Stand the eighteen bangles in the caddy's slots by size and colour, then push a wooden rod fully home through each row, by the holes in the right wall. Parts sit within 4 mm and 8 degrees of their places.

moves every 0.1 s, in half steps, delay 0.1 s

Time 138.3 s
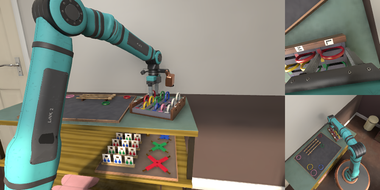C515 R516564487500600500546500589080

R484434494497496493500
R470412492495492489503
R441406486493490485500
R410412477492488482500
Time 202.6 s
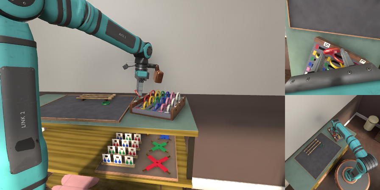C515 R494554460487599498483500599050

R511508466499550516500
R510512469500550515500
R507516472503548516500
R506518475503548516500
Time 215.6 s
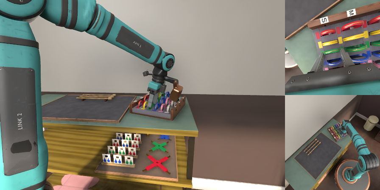C515 R511564444478597511546500589050

R506506493487500473500
R503510497489500476500
R501512497490500478500
R501512497489500481500
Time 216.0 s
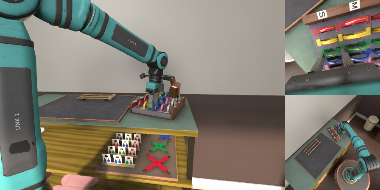C515 R512566444492600504546500589050

R501510497493500485500
R499506498496500491500
hold
R499498498
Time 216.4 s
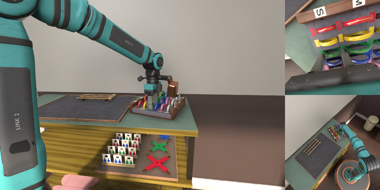C515 R512567444500600500546500589050

hold
hold
R499498498500500500507
hold
R499496498
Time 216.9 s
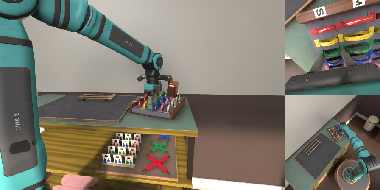C515 R512567444500600500546500589057

R497486497499494498500
R493476499499488498500
R487468501498476496500
R482466504497468495500
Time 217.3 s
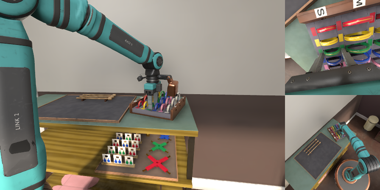C515 R512566444500600500544500590057

R477466508498458492500
R470468512498452490500
R467472515499450489500
R464478517499448489500
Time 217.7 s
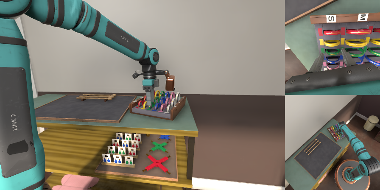C515 R509561445504600499525500597057

R462484518500448491500
R460486518500448491500
R460488518500448491500
R460492518502448490500
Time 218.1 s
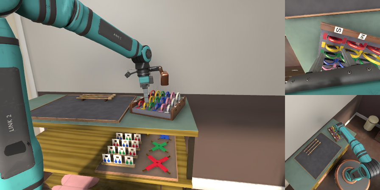C515 R504559448510600500496500600057

R460494518502448490500
R461494520505448491500
R461494520505448491500
R463496519505448491500
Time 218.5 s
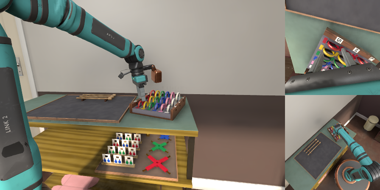C515 R498558451515599504468500595057

R463498519505448491500
R464498521507448492500
R464498521507448492500
R464500521508448494500
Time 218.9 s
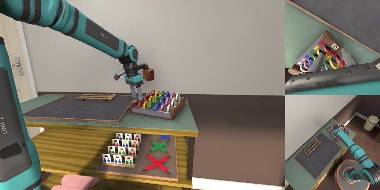C515 R492558455517598511442501582057

R464500521508448494500
R464500523508448494500
R464500523508450494500
R464500523509450496472
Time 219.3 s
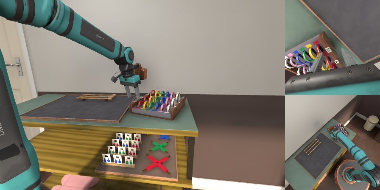C515 R486558459516597520421500562057

R464500523509448496500
R466500522512448497500
R467500524512448497500
R467500524511448499500
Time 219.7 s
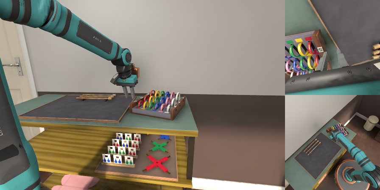C515 R481558463512595528407500537029

R465500525511448499500
R465500525511448499500
R465500525511448499500
R466500527511448499500
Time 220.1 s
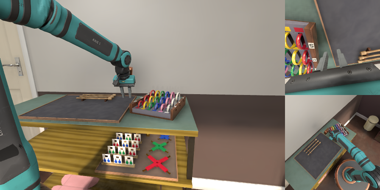C515 R476559467503593536400500510029

R466500527510448502500
R466500527510448502500
R466500527511448504500
R465500529511448504500
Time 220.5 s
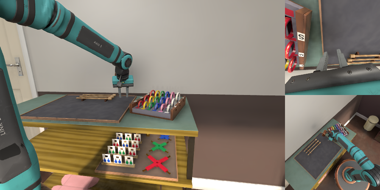C515 R471559471492591540402500481029

R465500529511448504500
R465500529509448505500
R465500529510448507500
R465500529508448507500
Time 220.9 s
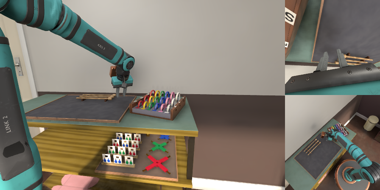C515 R465560476479589541411500454029

R464500532508448507500
R463500530508448507500
R463502530508448507500
R463500530506448508500
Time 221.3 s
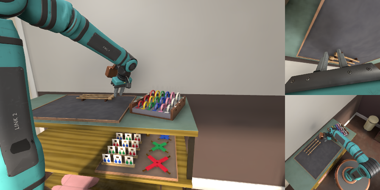C515 R460560482465586537428500431029

R463502530506448508500
R461502531504448509500
R460502532505448511500
R461502531504448509500
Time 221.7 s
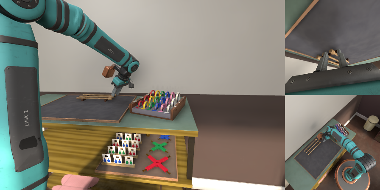C515 R454561487452583528450500413029

R464504527502452510500
R469504523502458508500
R473506519501470506500
R478506514501478506500
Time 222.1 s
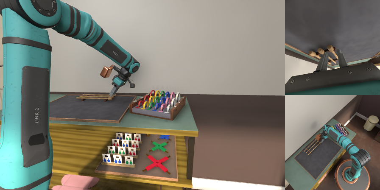C515 R449562492442580515475500403029

hold
R491502504501494502500
hold
hold
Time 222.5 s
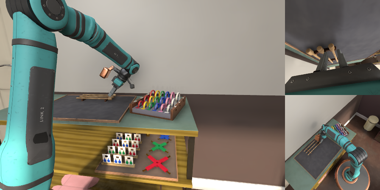C515 R446563494439579509485500401029

hold
R499500498
R499516498
R501532497
R501540497
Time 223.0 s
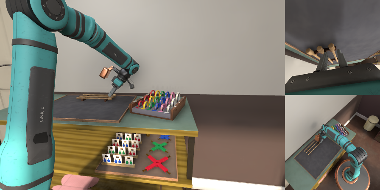C515 R446563494439579509485500401029

R499536498
R499524498500502500500
hold
R499504498
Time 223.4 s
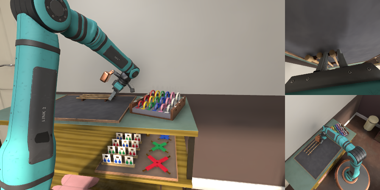C515 R446570494439579509485500401029

hold
R499498498500500500471
hold
hold
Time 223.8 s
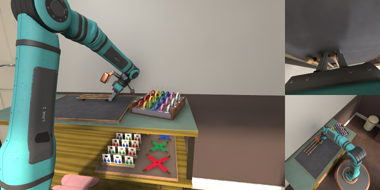C515 R446571494439579510484500401018

hold
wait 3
R497496497
hold
hold
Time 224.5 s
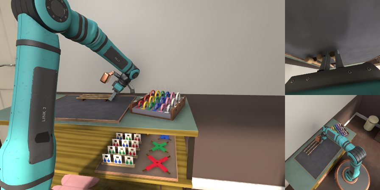C515 R446570494439579509484500401015

R501478497
R506458495
R526434484
R548422469
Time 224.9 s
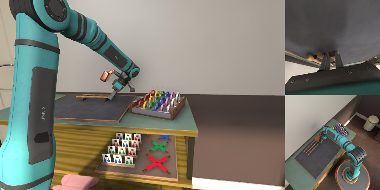C515 R447567494439579510484500401015

R579426452500502500500
R604436439
R620454430500504500500
R628470424
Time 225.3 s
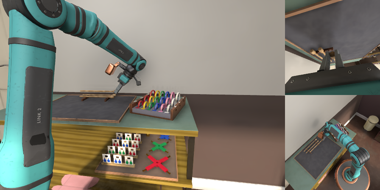C515 R459556486439579510483500401015

R631480422499504498500
R633486421499504498500
R633488421
R633490421500504500500
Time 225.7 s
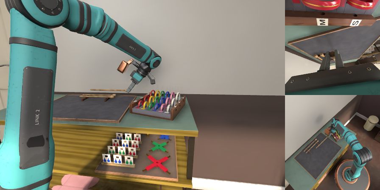C515 R480553474439579512481500402015

R633490421
R633490421500504500500
R633490421499506498500
R632490419499506498500
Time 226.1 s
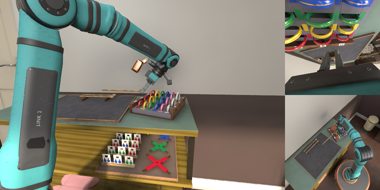C515 R501551462439578513479501402015

R632490419499506498500
R632492417499506498500
R632492419499506498500
R632490417500508500500
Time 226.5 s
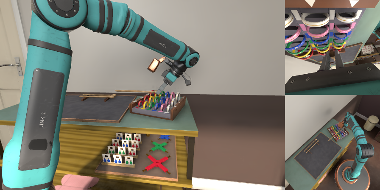C515 R521550449440579516476501403015

R632490417498508501500
R632490417498508501500
R632490417500508500500
R632490417499508498500
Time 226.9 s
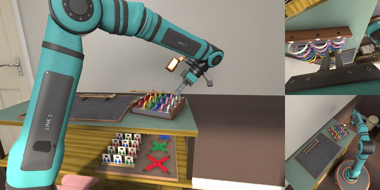C515 R542549436440578518471500404015

R631490416499510498500
R631490416499510498500
R629490416500510500500
R629492416500510500500
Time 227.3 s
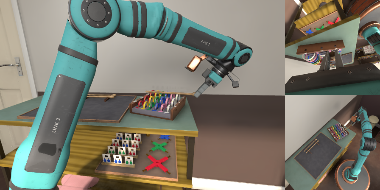C515 R563547423442579521466500406015

R628498415500510500500
R626508416500510500500
R617532420500512500500
R603558428500512500500
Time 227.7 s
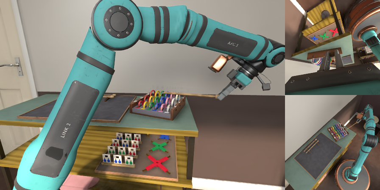C515 R583547410443578524461500408015

R573584444500512500500
R542594461
R515586480499506498500
R499568489499504498500
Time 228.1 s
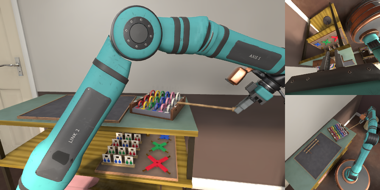C515 R595560401444578528456500410015

R496542495
hold
hold
hold
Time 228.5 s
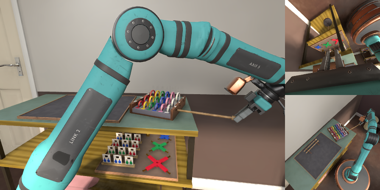C515 R595567401445579528454500411015

hold
R496496500
R493498503
R489498505
R487498506
R486496504
